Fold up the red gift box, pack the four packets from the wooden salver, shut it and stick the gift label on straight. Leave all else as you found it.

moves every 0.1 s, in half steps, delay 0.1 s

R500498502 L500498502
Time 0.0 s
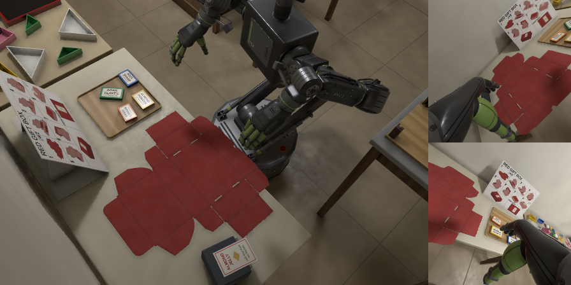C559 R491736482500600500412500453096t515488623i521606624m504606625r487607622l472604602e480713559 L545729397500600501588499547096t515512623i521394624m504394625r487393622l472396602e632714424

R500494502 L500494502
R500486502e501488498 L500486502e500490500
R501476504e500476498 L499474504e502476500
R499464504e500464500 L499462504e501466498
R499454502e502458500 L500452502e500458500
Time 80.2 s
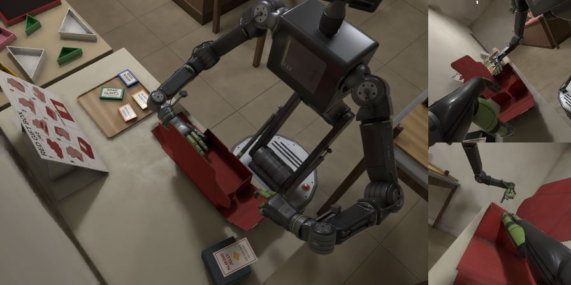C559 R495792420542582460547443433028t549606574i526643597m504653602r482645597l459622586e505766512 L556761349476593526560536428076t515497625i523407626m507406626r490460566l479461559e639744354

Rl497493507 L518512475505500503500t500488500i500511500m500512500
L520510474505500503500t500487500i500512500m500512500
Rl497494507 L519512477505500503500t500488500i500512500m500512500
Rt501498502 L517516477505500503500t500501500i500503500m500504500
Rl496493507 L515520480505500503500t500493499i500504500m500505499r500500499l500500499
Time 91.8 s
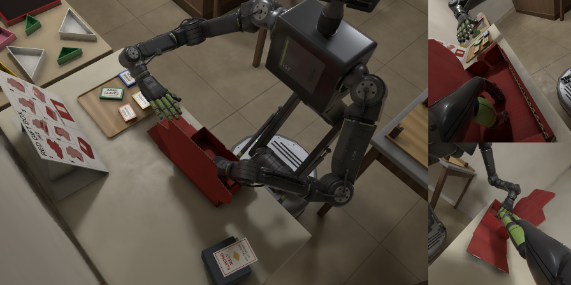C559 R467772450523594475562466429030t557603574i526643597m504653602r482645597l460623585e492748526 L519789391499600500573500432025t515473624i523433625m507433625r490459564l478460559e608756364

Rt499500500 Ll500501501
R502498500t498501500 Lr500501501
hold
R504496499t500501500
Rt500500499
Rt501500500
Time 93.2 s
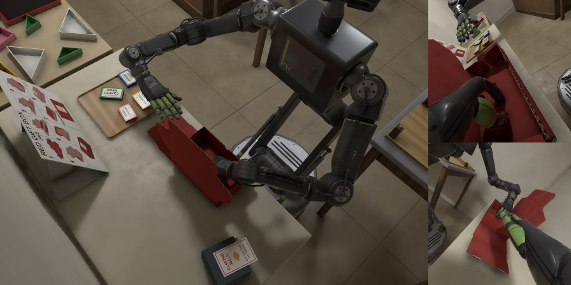C559 R467772450523594475562466429030t555604574i526643597m504653602r482645597l460623585e492747526 L519789391499600499573500432026t515474624i524433625m507433625r490460566l478461560e608756364

hold
Rt499500500 Li500498500
Rt501500500 Lt500499501
Rt500500499 Li500498501
Lt500499500
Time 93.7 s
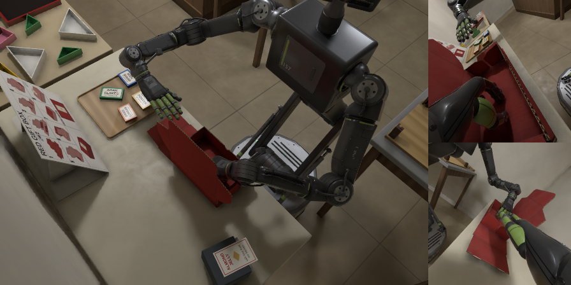C559 R467772450523594475562466429030t556604574i526643597m504653602r482645597l460623585e492748525 L519789391500600499573500432026t516474624i524433625m507433625r490460566l478461560e608756364

Lt500494499i500503500m499503499r500500499l501499498
Lt500492498i500503499r500500497
Rt501500501i500499501 Lt500493499l501499497
Rt514488508i500494508m500496504r500496504 Lr500500497
Rt523462525i499481518m501484514r501469520l501488511 Lr500500497l500500498
Rt509432541i498472522m502472519r505420515l508450519 Ll500500498
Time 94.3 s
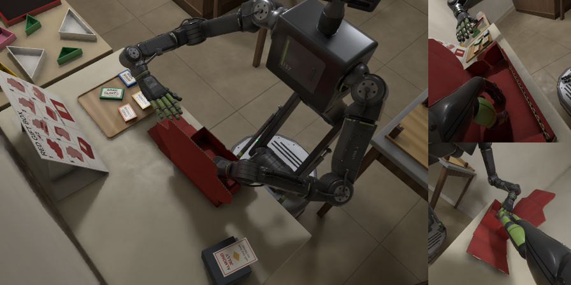C559 R467772450523594475562466429033t563598578i526640601m504651604r482642600l460622585e492748525 L519789391500600499574500432022t516473624i524436624m506436624r490460562l479460557e608756364

Rt471412544i498473518m502461518r507403475l516422495 Lr500499497l500500498
Rt441419527i499483510r506431448l516433465 Ll500499498
Rt452449509i499489505m500482504 Ll500499498
Rt470474498l507495478 Lr500499499
Rt488491497m500497500l500499492
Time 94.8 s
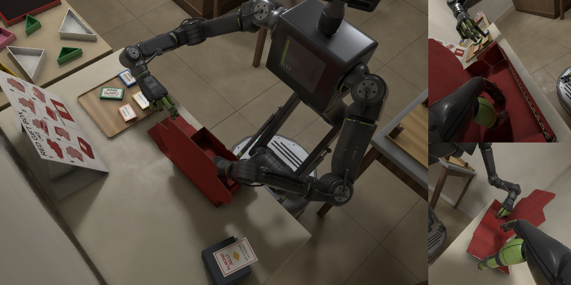C559 R467772450523594475562466429096t523494625i524607624m506608625r490540568l478539566e492748526 L519789391500600499574499432022t516473624i524436624m506436624r490459559l478459553e608756364

Rt494508500i500493501m500490500l501500495 Lt500496499m500499500
R498502499t498513501i500488501m500487500 Lt500496500i500499501
R495506495500498500500t500514501i500490500m500488500 Lt500497500r500500501l501500501
R492508494m500488500 Lt500495499i500499500
R490510494500498500500t500506500i500494499m500488500 Lt500496499i500499500
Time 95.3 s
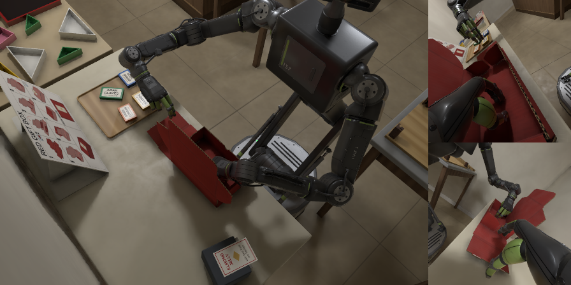C559 R467772449523594475562466430077t515501624i523592626m506594625r490540566l479539560e492748524 L519789391500600499573500432023t516474624i523436625m506435624r490458559l479459554e608756364

R490510494500498500500t500504499i500490500m500488500 Lt500497500
R492510494500498502500t499501498i500489500m500488500 Lt500495500
R492512494500498502500t499508500i500490500m500488500 Lt500490499i500502500m500502500r500500499
R494514493500498500500t500509500i500489500m500495500 Lr499500498l500500498
R497514495t500510500i500495500m500495500 Lt500491499i500501500
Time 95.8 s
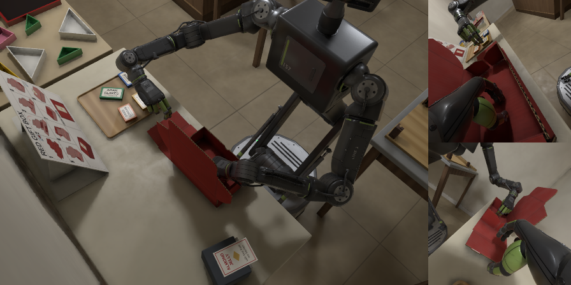C559 R464776448523594475564466431052t515510625i523578626m506575626r490540566l479539560e491748520 L519789391500600499573499432022t516473624i523436624m506436624r490458559l479459554e608756364

R497514497t500510500i500495500m500498500 Lt500494499m501500500r500499498
R499514496t500505499i500495499m500494499r500500499 Lt499496499i500498500m500498500
R499514496t500501500i500498500m500499500r500501500 Lt499497500r500500501l500500501
R501516498t500502500r500501500 Lt499498500i500497501m500498501r500501502l500500502
R501516498t500502500r500500501 Lr500501503l500501503
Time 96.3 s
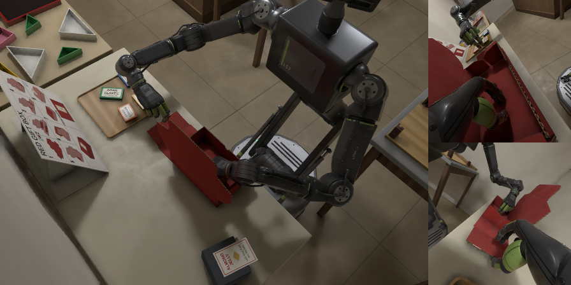C559 R464780447523594475564466431036t515520625i523571625m506570625r490540566l479539559e491749519 L519789391500600499573499432022t516473624i523436624m506435624r490458558l478459553e608756364

R501516498 Lt500496500
R501514498 Lt500497500
R501514498 Lt499498500r500500501
R501514498 Lm500499500r500500501l501500501
R502512500 Lt499499500r500501502
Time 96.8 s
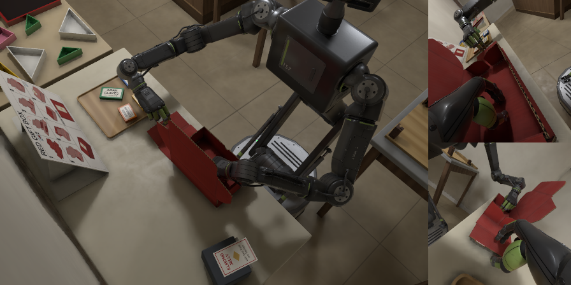C559 R464784447523594475564466431035t515522624i523572626m506571625r490540567l479539559e492750518 L519789391500600499573500432023t516473624i523437624m506435625r490459561l478460555e608756364

R505506495 Ll501500502
R515502484 Lr500501502
R521500476 Lt500497500
R521500478 Lt500495500i500498501m500501500r500500499l500500499
R518494481 Lr500499498l500500498
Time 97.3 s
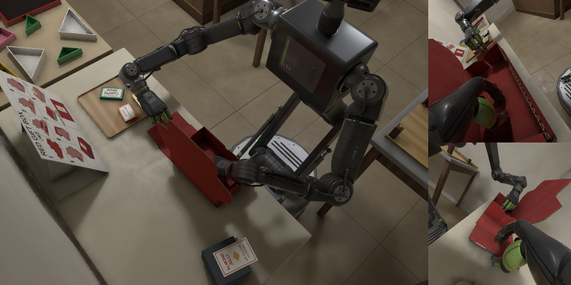C559 R467786443523594475564466431035t515522624i523572626m506571625r490540567l479539559e493752517 L519789391500600499573500432023t516474624i523437624m506434625r490460563l479460557e608756364

R513480486503498503500
R511464487506500507500 Lt500496500r500499498
R515448484509500510500 Lt500497500i500497500m500499500r500500499
R521442476513500511500 Lt499498500r499500500
R529440468514500513500 Lm500498500r500500501l500500501
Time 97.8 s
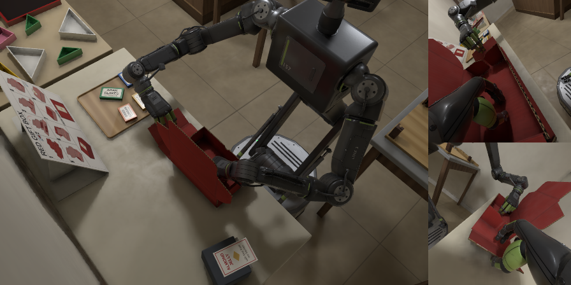C559 R471777439518596480566474430035t515521625i523572626m506571625r490540567l479539559e491750517 L519789391500600499573500432023t516473624i523436625m506435625r490459561l479460555e608756364

R534446463511500512500 Lr500500502
R537452458 Lt500497500m500500501
R541460457e491492473 Lt500494499i500500501m500502499r499500500
R541470457e494494475 Lt500493499i500501500r500500498l500499498
R535478460t500504500 Lt500493499m500502499r500500497
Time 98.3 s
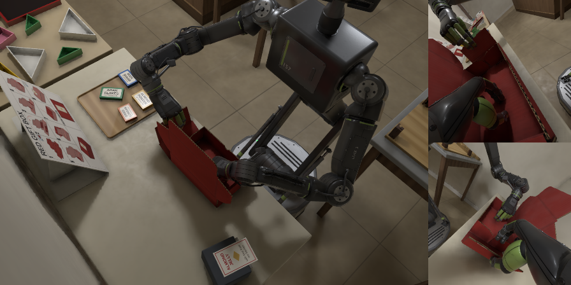C559 R480765429511599487567483428037t515519625i523572626m506571625r490540567l479539559e489747511 L519789391500600499573500432024t516474624i523436625m506435624r490459562l478460556e608756364

R528486470t500504499 Lt500494499
R515494484500500500500t500505499 Li501500500r500499499
R490506511 Lt500495500m500499501
R468514535500500498500
R454516549497500495500 Lt499496500
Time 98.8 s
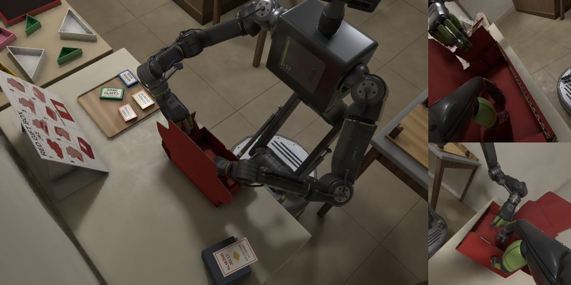C559 R483763426511599487567483428035t515522624i523572626m506571625r490540567l479539559e489746510 L519789391499600499574500432023t516473624i524435625m506435624r490458560l478459554e608756364

R450512554494500493500 Lt499497500i500499500
R445502559492500494500 Lt499498500m500499500r500501501l501501501
R440498567492500492500 Lr500501502
R441504577486500487500t500500501 Lt499499500i500499501l501501502
R444518580482500484500t500498501 Lt499498500r500500502
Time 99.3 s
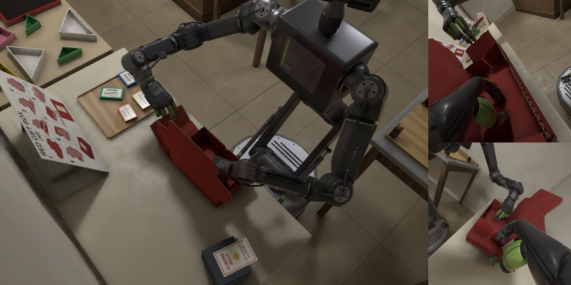C559 R468765443518596480566473430033t515524624i523572626m506571625r490540567l479539559e489745520 L519789391500600499573499432024t516473624i524435624m506434625r490459561l479460555e608756364

R455544567481500482500 Lt499496500i500500501m500501500r500500501
R472564544483500484500 Lt499496500i500499500
R490568519489500488500 Lt500497500m500500501r500500499l500500499
R500556500494498493500 Li500498500m500499500
R503532497 Lt499498500r499500500l500500501
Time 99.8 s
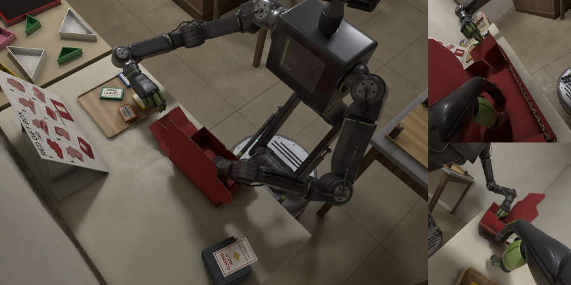C559 R460778455531588465560453435034t515522625i523572626m506571625r490540567l479539559e492749520 L519789391500600499574499432024t516474624i524435625m506435625r490459562l479460556e608756364

Li500498501r500500501
Lr500500502
Lt499497500i500499500
R501498498
R504502493 Lt500497500
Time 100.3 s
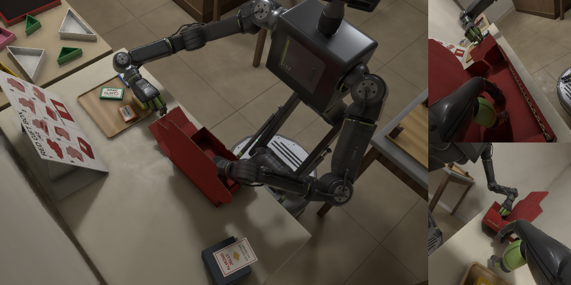C559 R461781455532588466561453436034t515522625i523572626m506571625r490540567l479539559e492749520 L519789391500600499573500432024t516474624i523435625m506434625r490459563l479461557e608756364

R511504487 Lr500500499
R523498476497500497500 Lt500495499i500500501m500501500l500500499
R532494465492502494500 Lt500494499i500501500m500502500r500500498l500499498
R539500457489500490500m500501500 Lr500499497
R542502454487500489500e514522490 Lt500495499l500499498
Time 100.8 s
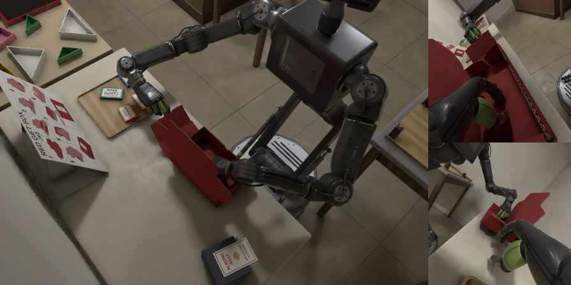C559 R468781446537584460558446439035t515522625i523572626m506571625r490540567l479539559e494753519 L519789391500600499573500432024t516474624i523435625m506435625r490459561l478460555e608756364

R542494454486500485500 Lt500496500i500499500m500499500
R542484454484500485500 Lr500500501l501500500
R542478454484500485500 Ll501501501
R542476454486500487500 Lt500495500
R543476456489500488500
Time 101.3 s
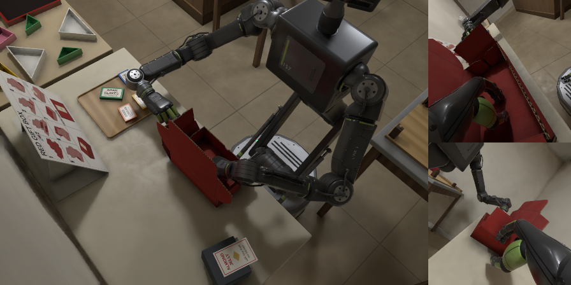C559 R479777435546573450550432447034t515522625i523572626m506571625r490540567l479539559e499759515 L519789391500600499573499432024t516473624i523435625m506434625r490459561l479460555e608756364

R541476457489500490500m501502500
R537476460492500494500 Lt499496500
R534480463495500495500m500501500 Lt499497500
R531490466498500499500i501502500 L504524501
R526498471505500503500 Lt499498500
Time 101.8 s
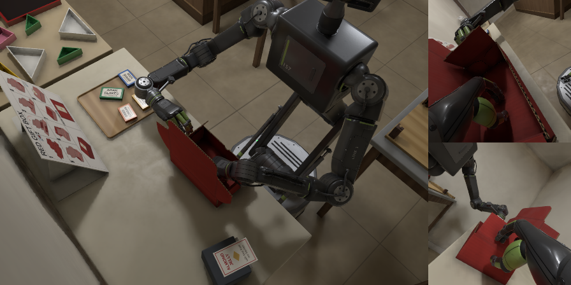C559 R489771425550567446546426451033t515522625i523568625m506572625r490540567l479539559e502764511 L519789391500600499573499432024t516473624i523434625m506434625r490459561l479460556e608756364

R523504476513500511500i501505500e495496503 Lm500499500r500501501l500500501
R518508481517500516500i501506501e487490507
R513510486519500518500m500501501
R510510489521500519500i500500501 Lt500496500m500501500
R506508490521500519500i499498500m500502502 Lt500495499i500501500l500500499
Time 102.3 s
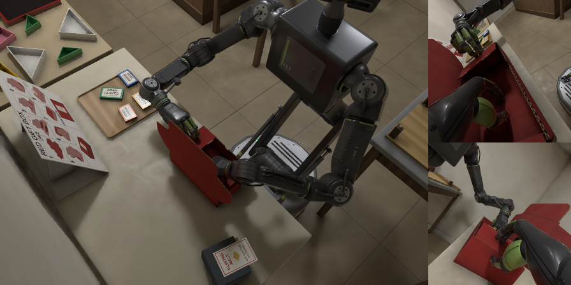C559 R492772421540581457555441441036t515522625i524574626m506571625r490540567l479539559e500761512 L519789391500600499573499432025t516473624i523434625m506434625r490459562l479460556e608756364

R504508493519500518500 Lr499499499
R505508495519502520500 Lr499499498
R505508495521502519500m500501501
R503506495521500519500 Lr500500499l500499499
R503506495519500520500
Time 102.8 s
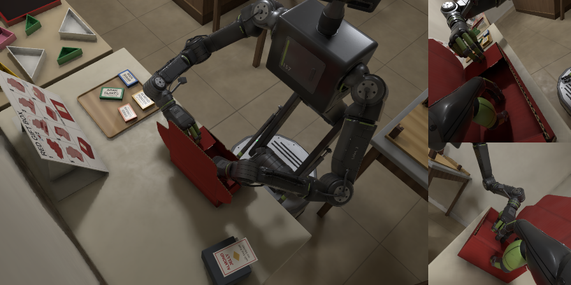C559 R493774420525593473563463432036t515522625i523572626m506573626r490540567l479539559e496757511 L519789391499600499573500432024t516473624i524434625m506435625r490459560l478460555e608756364

R505510497512500524500 Lt500494499r500500499
R504514499507502527500m500499500 Ll501500499
R504514501503502528500 Lm500501500
R506516500503502528500
R511518501503502530500i501500500m500499499 Lr500499499
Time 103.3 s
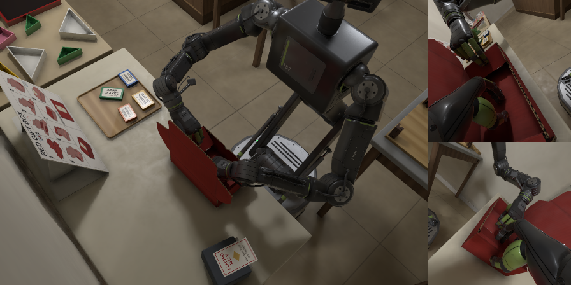C559 R494778420501598479569484429035t515522625i523572625m506572626r490540567l479539559e495755512 L519789391499600499573500432024t516473624i524434625m506435625r490459560l479459554e608756364

R511516501503504530500
R507510502502502518500
Lt500495500
Rt500500499
Lt500496500m500499500r500500501
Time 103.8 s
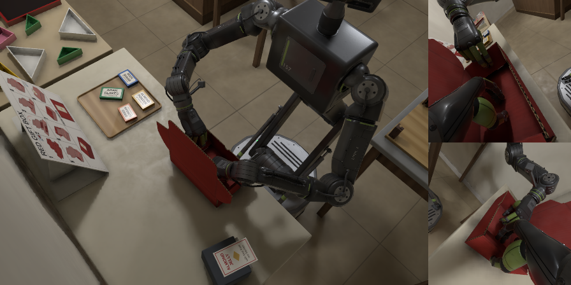C559 R495780420487597481569495428036t515521625i524572625m506572625r490540567l479539559e495755514 L519789391499600499573500432023t516473624i524434625m506436625r490458559l479459554e608756364

R500504500502500501500t500506500m500495500 Li500501500l500500501
R502508501507504511500t500505500 Lt499498500r500501501
R502512501511506520500t500501500m500495500 Lm500499500r500501502l500501501
R500510502513504519500t501507498i499495499m500498499r500500499 Ll501501501
R498506500514504513500t501506499i499496499r500500498l500500499 Lt500497500
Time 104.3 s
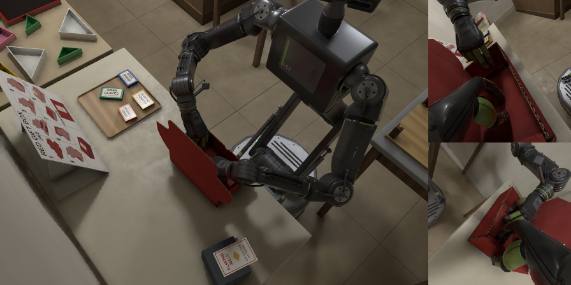C559 R495781421475596488567508426030t515525624i524571625m506568625r490540566l479539559e494754513 L519789391499600499574500432024t516473624i524434625m506434625r490459561l478460555e608756364

R496504501510504508500m500499499r500500497l500500498 Lt500496500
R497504503506502507500t501505499i500496499m500497499 Lm500501500
R497502503503502503500t501506499i500496500m500496499r500501498l500501498 Lr500500499
R497500503t501506499i499495500m500495499 Ll500499499
R497500503t501507498i499495499m500495499r500501499
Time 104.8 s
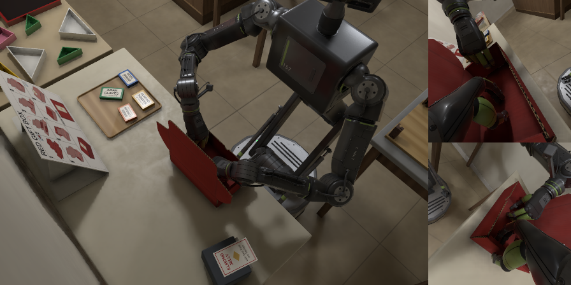C559 R494782421470595494564515425023t515530623i524568625m506566624r490541563l478540557e493754511 L519789391499600499573500432024t516473624i524434625m506435625r490459561l479460555e608756364

R497500503t501508498i499493499m500494499r500500499 Lt499498500m500499500
R497498503497498495500t501509498m500494498l501500499 Li500500501r500500501l500500501
R497498505492496492500i500493499m500493498r500500499
R497498505489496490500t501510497i499492498m499491497r500500499 Lt499499500i500499500r500500502l500501502
R497496505487494489500t501511497i499490497m499490497l500500499
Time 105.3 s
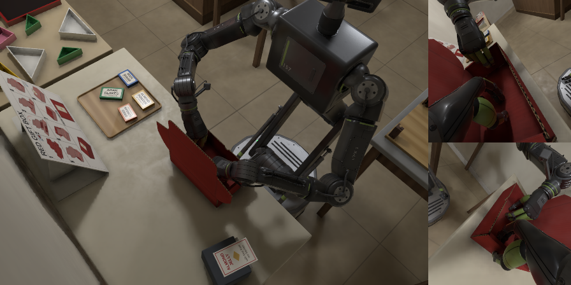C559 R494782422476596488566508426019t515532623i524567625m506565625r490541562l479540556e494754514 L519789391499600500573500432024t516473624i524435625m506434625r490459562l478460556e608756364

R497496505486494487500t501513496i499490497r500500499 Lm500499500r500500502
R495496505489496488500t501514496i499490497m500490497 Lt499498500l501500501
R497496503494498493500t501515495i499489497m500490496r500501499 Lt500495500i500501500m500501500r500500499l501500500
Rt502515495m500489495l500500499 Lt500492499i500503500m500503499r500500497l501499498
Rt502517495i498487497m500488495r499501499 Lt500491499
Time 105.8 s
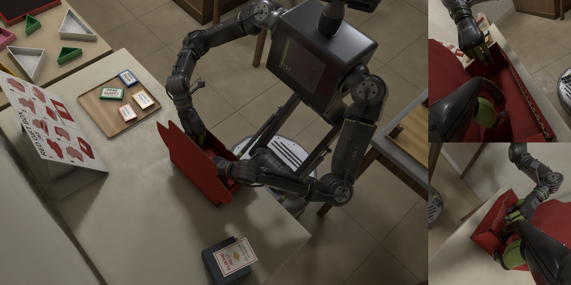C559 R494782422483597480569497428016t515533623i524565625m506564625r490541561l479540555e495755517 L519789391499600499573500432024t516473624i524434625m506435625r490459562l479460556e608756364

Rt502518494i498487496m499487494 Lt500493499r500500497l500500498
R499498502498500499500 Lt499496500i500501500m500499501r500500497l500500498
R499498502492498494500t502520492i498486495m499486494r500500499 Lt499497500r500499498
R499496502489496490500 Lt499498500i499500500m500498501r500499500l500499500
R499496502487494489500t503523491i498485495m500485494r500500499l500501499 Lr500500502l500500502
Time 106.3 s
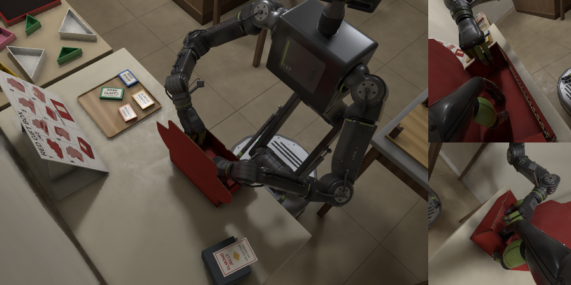C559 R494782422487596476570491429015t515534623i523564625m506563625r490542560l478540554e496756519 L519789391499600499574500432023t516473624i524434625m506435625r490459559l479460553e608756364

R499494502487496489500 Lt499499500i500499500r500501503
R499494502t503524491i498484495m499485493r500501499 Lr500501503l501501502
Rt503526489i498483494m499483492l501500499 Lm500499500l501501502
Rt503527488m499482491r500500499 Lr500500502
Rt503528488i497482494r500500499
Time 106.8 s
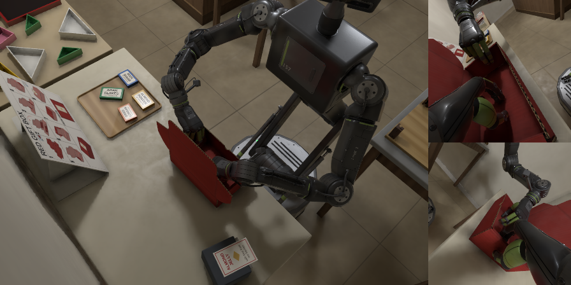C559 R493781422492595470570484431014t515534623i524563625m507562626r490542558l478541553e497756520 L519789391500600499573500432024t516473624i524434625m506434625r490460563l479461557e608756364

Rt503529487i497482493 Lt499497500i500500501m500501500
R500496500500498498500t503530487m498483491 Lt499496500r499500499
R500496502492496494500t503531486m498483491r500500499 Ll500499499
R499494502484494485500t504532485i498484494m499483491l500501499 Lt499497500i500499500r500499498
R500492502481492480500t504532484r500501499 Lm500499500
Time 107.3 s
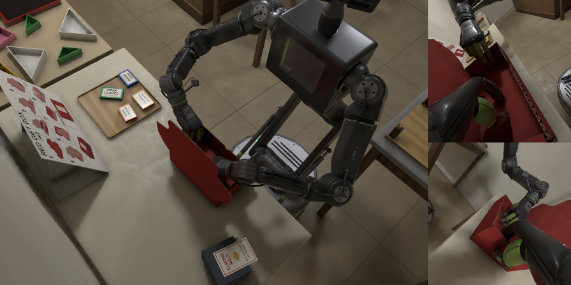C559 R493781423498594465571477434004t515538623i523557623m505557624r490542557l479541552e498757522 L519789391499600499573500432024t516474624i523436625m506435625r490459562l479460556e608756364

R499492502478492479500t504532483i498486494m500484491r500501499 Lt499498500r501500500
R499492504476492479500t504533483i497485494m498483491 Li500498500r500501501l500500501
R501492504476492479500
R500492502483494484500t504532483i496483493m498481489r500500499 Lr499500501l500501501
Lr500500501
